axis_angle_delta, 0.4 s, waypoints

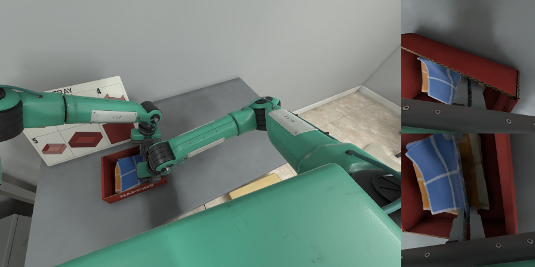R 423 98 902, 15 43 -89, 3 -90 -43, 7. L 549 102 901, -19 40 -90, 4 -91 -41, 3. Base. Head -19 53. Camera 127 -24 1518, 57 -20 -80, -32 -95 0

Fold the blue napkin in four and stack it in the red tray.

right position: 0.0 0.0 0.1; rotation: -0.21 0.97 0.16 0.1; gripper: 2.2
left position: 0.0 0.0 0.1; rotation: 0.97 -0.23 0.00 0.5; gripper: 1.8
base: 0.0 0.0 0.0
head: -0.2 0.0
